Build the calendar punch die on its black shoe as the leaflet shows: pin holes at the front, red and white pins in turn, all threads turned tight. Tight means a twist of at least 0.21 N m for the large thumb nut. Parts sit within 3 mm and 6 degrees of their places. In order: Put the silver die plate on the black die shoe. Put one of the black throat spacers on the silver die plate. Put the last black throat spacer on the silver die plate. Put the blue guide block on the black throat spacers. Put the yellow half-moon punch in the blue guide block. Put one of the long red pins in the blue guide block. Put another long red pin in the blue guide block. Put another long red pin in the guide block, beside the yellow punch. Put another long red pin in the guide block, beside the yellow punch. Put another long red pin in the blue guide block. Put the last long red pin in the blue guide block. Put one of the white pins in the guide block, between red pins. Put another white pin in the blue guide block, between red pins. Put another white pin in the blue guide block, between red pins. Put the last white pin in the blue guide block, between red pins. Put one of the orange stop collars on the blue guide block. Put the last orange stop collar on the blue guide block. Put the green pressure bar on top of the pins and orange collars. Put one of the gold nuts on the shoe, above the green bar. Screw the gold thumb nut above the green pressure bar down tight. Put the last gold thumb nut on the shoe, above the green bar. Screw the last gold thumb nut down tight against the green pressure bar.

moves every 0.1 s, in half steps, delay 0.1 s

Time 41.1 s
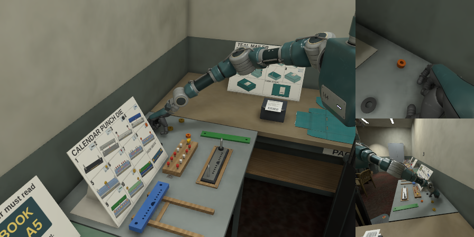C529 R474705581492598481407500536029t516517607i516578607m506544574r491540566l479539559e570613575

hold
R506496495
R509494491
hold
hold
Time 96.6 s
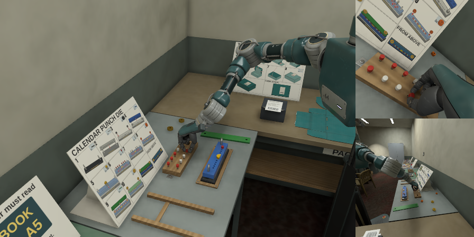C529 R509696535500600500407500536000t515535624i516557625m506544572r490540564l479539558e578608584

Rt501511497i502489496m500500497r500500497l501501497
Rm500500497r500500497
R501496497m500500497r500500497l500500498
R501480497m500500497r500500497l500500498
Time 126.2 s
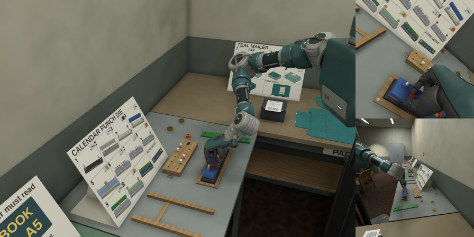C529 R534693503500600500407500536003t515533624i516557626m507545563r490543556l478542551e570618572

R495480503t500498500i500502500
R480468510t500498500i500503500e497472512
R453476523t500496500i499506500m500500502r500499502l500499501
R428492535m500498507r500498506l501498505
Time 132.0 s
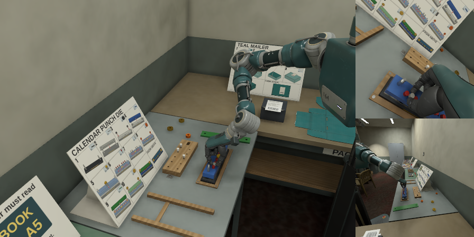C529 R535692506500600500407500536003t515533624i516558625m506546562r490542557l478542551e571616575

R457474530t500496500i499504500e506466522
R433490546t500497500i499505500m500500502r500500501l500499501e507462523
R418502555t500499500i499504500m500497504r500500503
R416504556m500499504r500499504l501498505
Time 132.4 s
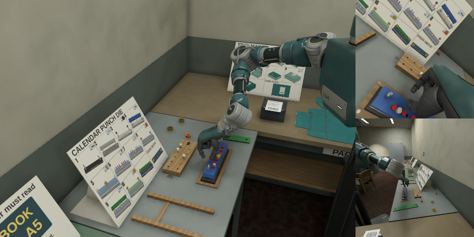C529 R524688514500600500407500536009t515529624i515562625m506545564r490542557l478541552e572609579

R421510556i500502500m500499507l501499504
R431518549m500500505r500499505
R455532531m500500503r500499505l500500502
R481542511t500499500m500500502r500500504
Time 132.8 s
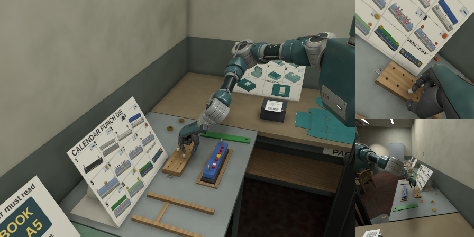C529 R507691525500600500407500536009t515530624i515565625m507543570r490540563l479540556e573608579

R498530501m500500502l500500502
Rm500500502l500500502
Rm500500502
hold
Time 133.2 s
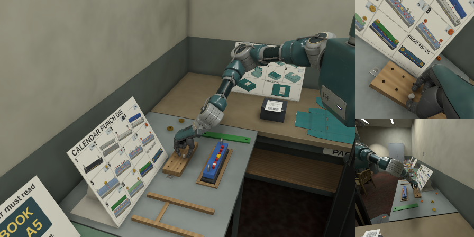C529 R506696526500600500407500536010t515529624i515565625m507543572r490540566l478540558e572610578

R504500498t500503500i500497500l501499501
R504502500t500505500i500495500
Ri500495500
R502502499t500504500i500495500
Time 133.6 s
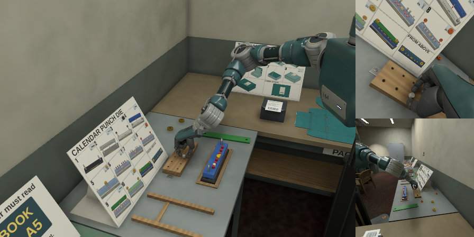C529 R506697526500600500407500536004t515533624i515560626m507543574r490540566l479539560e572610578

Rt500504500i500495500
Rt500504500i501494500
R502494499t501502499i501496499
R502474499t501506498i501493497m500500499r500500498l500501498e499482507
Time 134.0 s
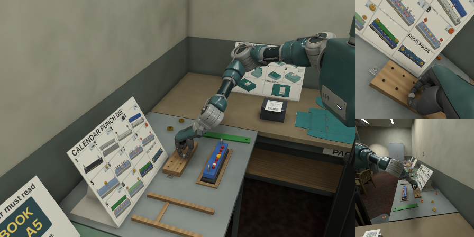C529 R506697526500600500407500536001t515534625i516557626m507543574r490540566l479539560e572610578

R505452497t501511496i502489495m500500497r500500497l501500497
R520436490t501512496l501500497
R540436481t501512496i502489496m500500497r500500497l501500497
R569458469m500500497r500500497
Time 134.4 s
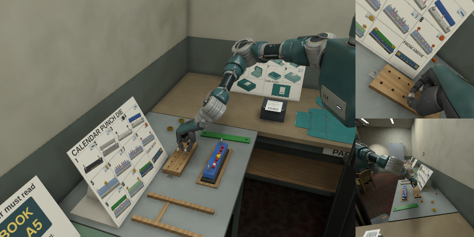C529 R510685524500600500407500536000t515536624i516557625m507543571r490540563l479539556e574605582

R593484457m500500497r500500497l500500498
R603498452m500500497r500500497l500500498e506512499
R601500451e500514496
R581506461m500500497r500501497l500501498e498518492
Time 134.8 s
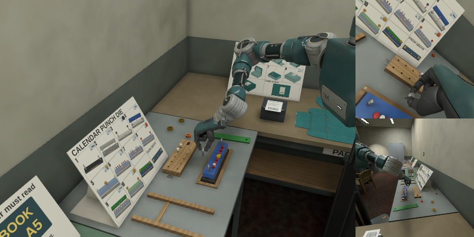C529 R530683515499600500407500536000t515536624i516557625m507544567r490540559l479539553e576607582

R558512472e498520492
R531510485m500500497
R513504494
Rm500501498r499501499l500501499
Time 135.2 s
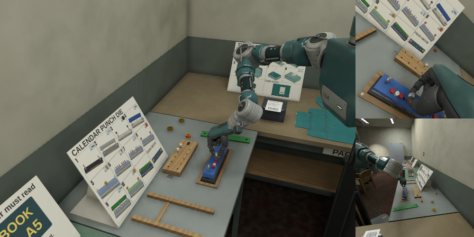C529 R538685512500600500407500536000t515536624i516557625m507544564r490541557l479540552e575611580

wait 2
Rr500502499l500501500
R501500497
R499502498
R502506499
R502508499
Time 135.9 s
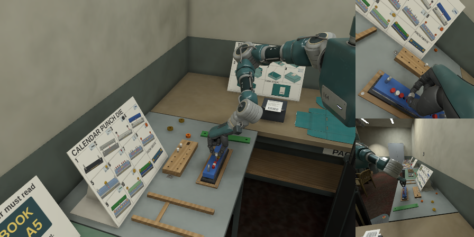C529 R537685512500600500407500536000t515536624i516557625m507545563r490543556l478542551e575611580

R502510499
R501510497
R502512499
R502512499
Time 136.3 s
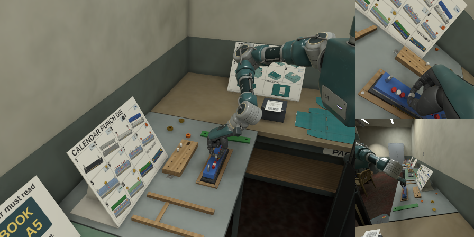C529 R537688512500600500407500536000t515536624i516557625m507545563r490543556l478542551e575612580

R504510498
R503510496
R503510496
R502510499
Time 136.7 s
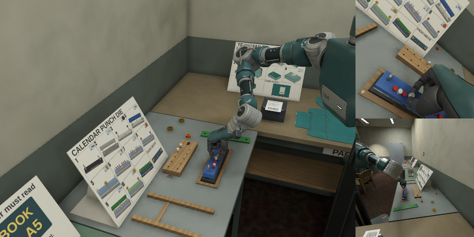C529 R538690512500600500407500536000t515536624i516557625m507545563r490543556l478542551e575613579

R502510499
R502510499
R503508496
hold
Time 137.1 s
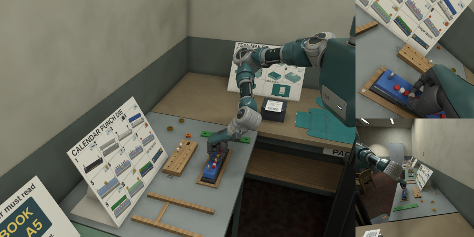C529 R538693512500600500407500536000t515536624i516557625m507545563r490543556l478542551e575614579

hold
Rt502510497
R502498499t501505499i501495499
Rt500499500i500501500
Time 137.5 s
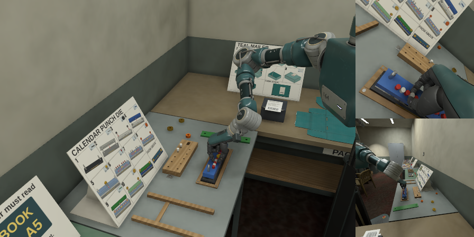C529 R538693512500600500407500536000t515536624i516557625m507545563r490543556l478542551e575614579

R502496499
R500494500t500498500i500501500
R494480505t500498500i500502500
R484468512t500497500i499503500
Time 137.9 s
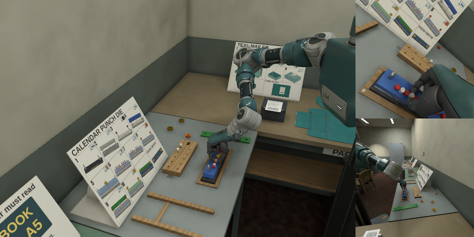C529 R537692512500600500407500536003t515533624i516559626m507545563r490543556l478542551e576613580

R458474527t500497500i499504500
R433490546i499504500m500500502r500499502l500499501e510466520
R421498556m500497504r500500504l501498505e508468516
R417502558m500499507r500499504l500499503e506474513
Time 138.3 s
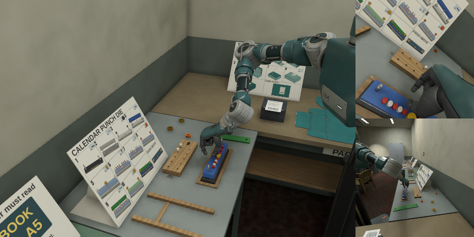C529 R526688520500600500407500536009t515530624i515563626m507544564r490543557l478541552e577607583

R419502557m500500504r500497504l501498503e501480506
R419502557m500500503r500497504l501498503
R422510556m499500502r500499505
R430518548
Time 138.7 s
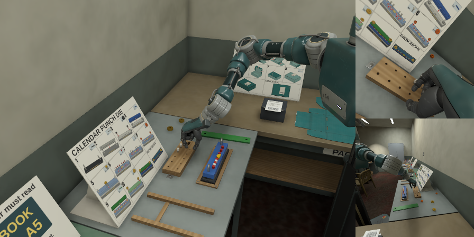C529 R509689532500600500407500536009t515530624i515564626m507543569r490540563l479538557e577604584

R455530531m500500502r500500502l500500501
R482538513m500500502r500500501l500500501
R498528501m500500502
Rm500500502l500501501
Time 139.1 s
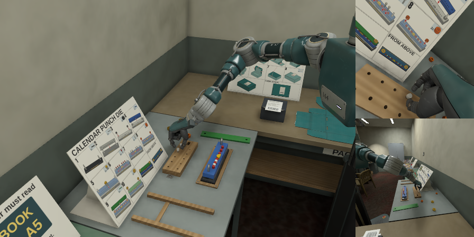C529 R500696538500600500407500536009t515530624i515564626m506543572r490540566l479538558e575607581

hold
R504500498m500501502
hold
hold
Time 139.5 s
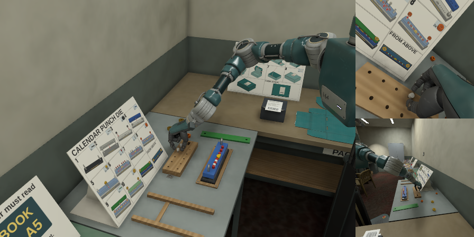C529 R500696538500600500407500536009t515530624i515564626m506543574r490540566l478539559e575607581

R502500499t500505500i500494500
hold
R502500499i501494500
Rt500504500i501493500
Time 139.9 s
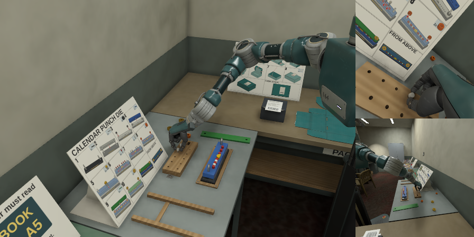C529 R500697538500600500407500536002t515534624i516559626m506544574r490540566l478539559e575607581

Rt500504500i501495500
R502496499t500503499i500495498
R502476499t501508497i501492496m500500497r500500498l501500498
R505452497t501512496i502489495r500500497
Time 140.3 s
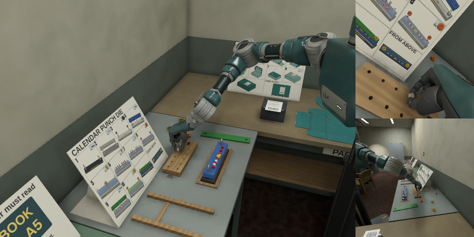C529 R500695539500600500407500536001t515534624i516557626m506544574r490540565l479539559e575606582

R520436495m500500497r500500497l501501497
R539436490i502489496m500500497r500500497e522470523
R569458482m500500497r500500497l501500498e527472524
R595484476m500500497r500500497l500500498
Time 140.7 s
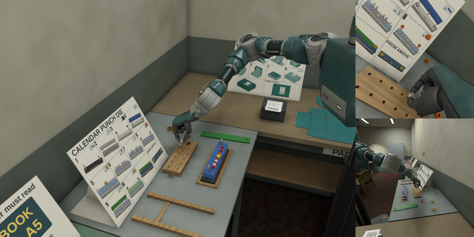C529 R508683537500600500407500536000t515535624i516556625m506544570r490540562l479540556e580600587

R609498472
R611500473m500500497r500501497l500500498
R609500472
R602500472m500500497r500501498l500501498
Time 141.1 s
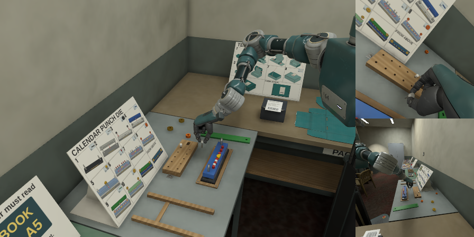C529 R531683531499600500407500536000t515535624i516556625m507544566r490541558l479540553e587601591

R583506478
R559512485m500500497r500501498
R533510491
Rt502511496m500501498r499501499l500501499
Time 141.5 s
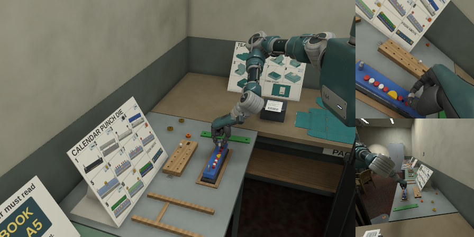C529 R544685528500600500407500536000t515535624i516556625m507544563r490542556l478541552e590603591

hold
hold
R501500497
R502502499
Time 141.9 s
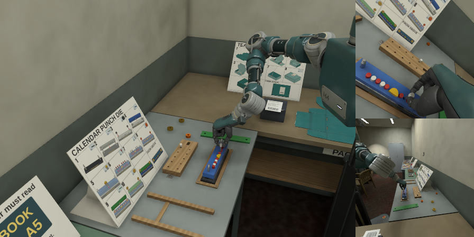C529 R544685528500600500407500536000t516535624i516557625m507545562r490542556l478542551e590603591

R502506499
R502508499
R503510496
R504510498
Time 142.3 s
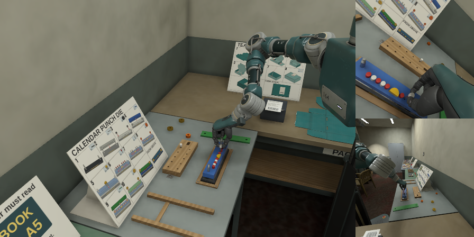C529 R544687528500600500407500536000t516535624i516557625m507545562r490542556l478542551e589604591

R502510499
R502498499
hold
hold
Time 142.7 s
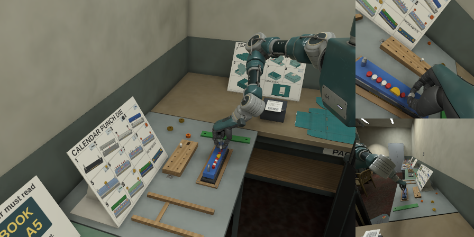C529 R544687528500600500407500536000t516535624i516557625m507545562r490542556l478542551e589604591

hold
hold
hold
hold
R503496501
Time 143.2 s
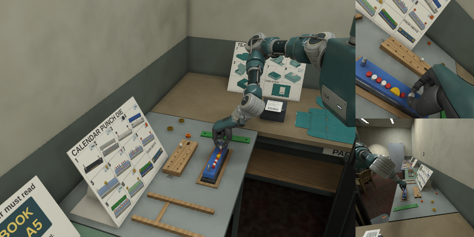C529 R544687528500600500407500536000t516535624i516557625m507545562r490542556l478542551e589604591

hold
R502500499
R501506497
R502510499
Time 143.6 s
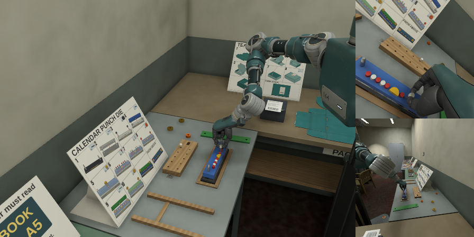C529 R544687528500600500407500536000t516535624i516557625m507545562r490542556l478542551e589604591

R502512499
R504512498
R503510496
R504510498
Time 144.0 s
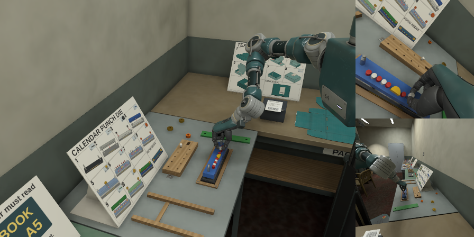C529 R544690528500600500407500536000t516535624i516557625m507545562r490542556l478542551e589605590

R504510498
R504512498
R501512497
R501508497
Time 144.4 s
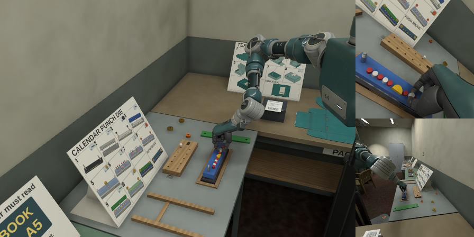C529 R544692528500600500407500536000t516536624i516557625m507545562r490542556l478542551e589606590

hold
R504500498
hold
hold
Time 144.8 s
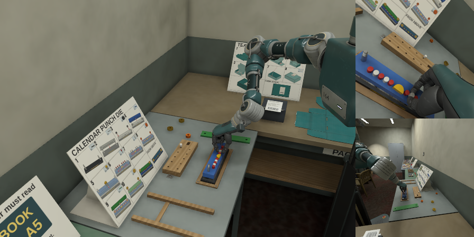C529 R544693528500600500407500536000t516535624i516557625m507545562r490542556l478542551e589606590

hold
R502498499t500508498i501491498r500501500
Rt500503499i500497499
R502498499t500499500i500501500r500499500
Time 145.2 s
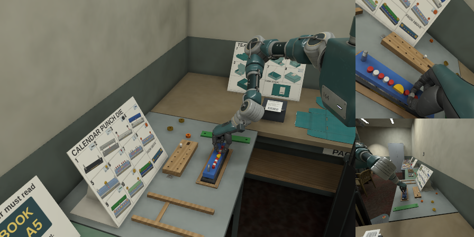C529 R544693528500600500407500536001t516535624i516557626m507545562r490543556l478542551e589606590

R502494499t500499500r500499500
R494480501t500498500i500502500
R479468508t500498500i500502500
R454474520t500496500i499504500
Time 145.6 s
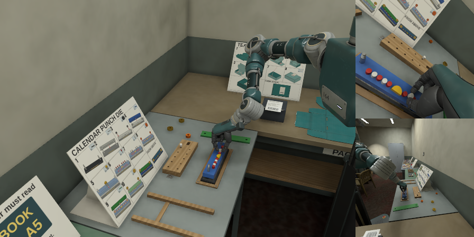C529 R542689529500600500407500536006t516531624i516559626m507545562r490542556l478542551e589604591

R429490532
R414500538t500499500i500504500m500499505r500500503l500498504
R408502540i500502500m500499504r500499503l500499503
R408500540m500499507r500499507l501498505e481490494
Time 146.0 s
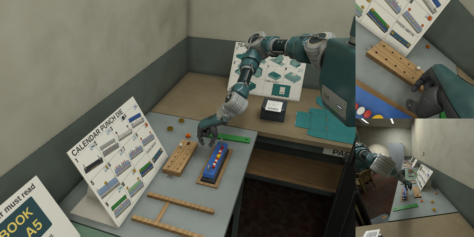C529 R525689537500600500407500536009t516530624i516564626m507544566r490541559l478540554e588602591

R413502540t499500500m500500504l501500503e474494488
R416508538t499499500l500500503e473500486
R425518534m500500502r500500502l500500502
R451530522r500500502
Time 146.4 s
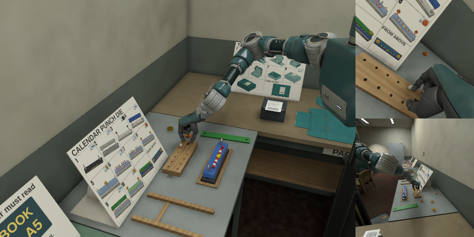C529 R506691546500600500407501536009t515529624i516564626m507544570r490541564l478540557e582602588

R479538508m499500502r500500502l501500501
R498528501m499500502l501500501
Rm500500502
Rm500500502l500499501
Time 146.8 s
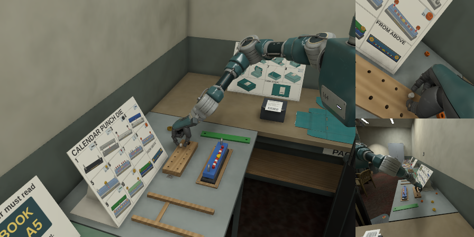C529 R503696547500600500407500536009t515529624i516564626m506543572r490541566l479540559e580605586

Rm500500502
Rt500502501i500496500
Rt500504500i500494500
Rt500505500i500494500
R503500496t500506500i501493500
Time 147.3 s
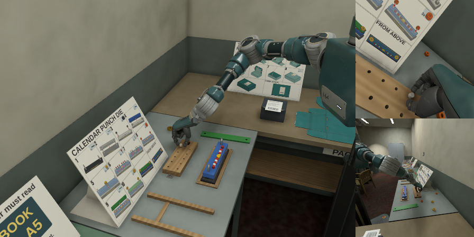C529 R503696547500600500407500536005t515532625i516559626m506543574r490541566l478539560e580605586

Ri501494500
Rt500501500i500496499
Rt501505498i501492497m500500499r500500499l501500499
R502500499t501510496i502489495m500500497r500500497l501500497
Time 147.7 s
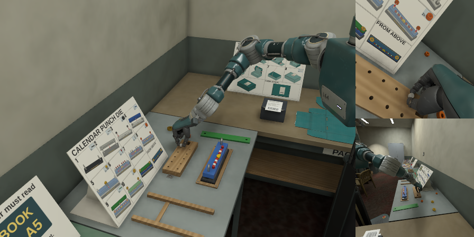C529 R503696547500600500407500536001t515534625i516557627m506543574r490541566l478539559e580605586

Rt501512496i502488495
Rm500500497r500500497l501500497
Rm500500497r500500497l501501497
Rm500500497
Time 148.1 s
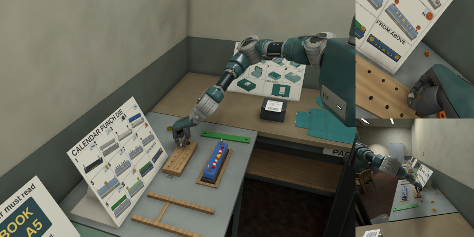C529 R503697547500600500407500536000t515534624i516556625m506544571r490540562l479539556e580605586

R504494498m500500497r500500497l500500498
R504474498m500500497l500500498
R505452497m500500497r500501497l500500498
R519438493
